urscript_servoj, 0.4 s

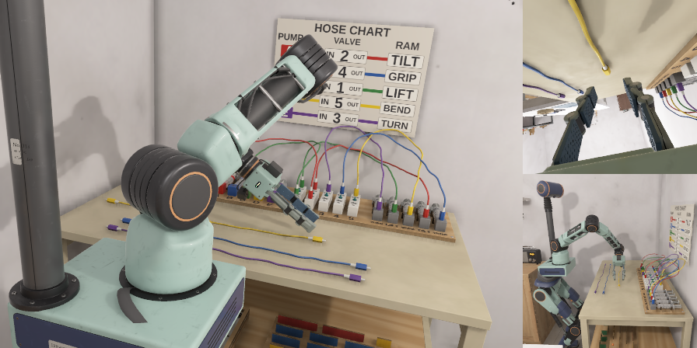R joints -151 -59 -128 108 -91 98 -25, 498 -144 857, 2 -82 -57, 100 3 -1, 49. Torso joints 297. Camera -521 -281 1295, 92 24 -31, 28 -96 7
servoj([-2.6364, -1.0331, -2.2308, 1.8862, -1.5918, 1.7092, -0.4335])
rq_move(164)
set_torso([0.297])

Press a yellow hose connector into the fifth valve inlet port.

servoj([-2.6413, -1.0405, -2.2400, 1.8877, -1.6033, 1.7094, -0.4332])
